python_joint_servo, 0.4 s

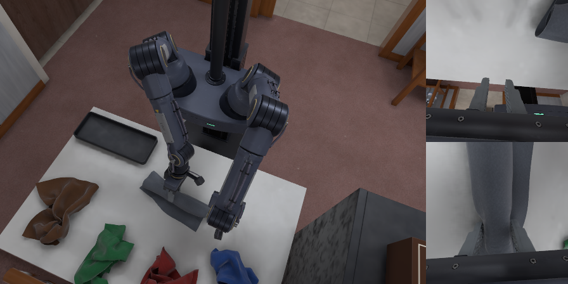R joints -36 60 -6 97 -54 29 -7, 491 39 833, 33 -3 -94, 94 -7 33, 42. L joints -2 52 -10 76 -12 87 4, 447 242 900, -57 0 -82, 0 -100 0, 24. Torso joints 528. Base. Camera 798 261 1940, -45 -13 -88, -36 93 5
right.servo_j([-0.633, 1.050, -0.109, 1.686, -0.945, 0.501, -0.114])
right.gripper.move(0.042)
left.servo_j([-0.035, 0.912, -0.178, 1.320, -0.211, 1.514, 0.070])
left.gripper.move(0.024)
torso.move(0.528)
base.move(0.000, 0.000, 0.000)

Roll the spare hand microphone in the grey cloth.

right.servo_j([-0.401, 1.084, 0.133, 1.496, -0.728, 0.778, -0.464])
right.gripper.move(0.033)
left.servo_j([-0.036, 0.910, -0.178, 1.323, -0.211, 1.513, 0.071])
